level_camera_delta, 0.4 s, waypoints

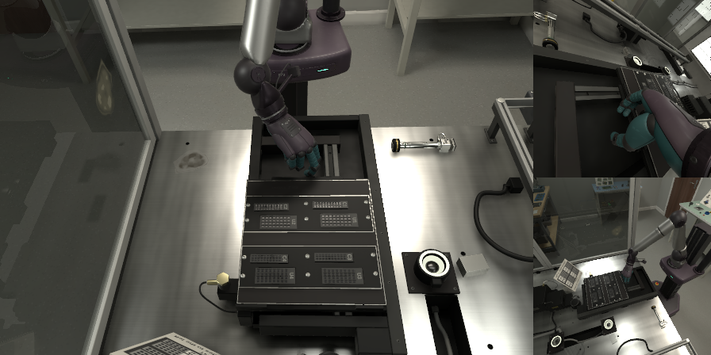R 33 769 663, 0 100 0, 74 0 -67, 40, tips 15 20 125, 23 75 126, 7 75 125, -10 40 66, -22 39 59. Base. Camera 1706, -4 78 63, 100 6 0

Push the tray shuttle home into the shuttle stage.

R499499491500500500502i500500500m500504501r500500500l500500499 B500500500
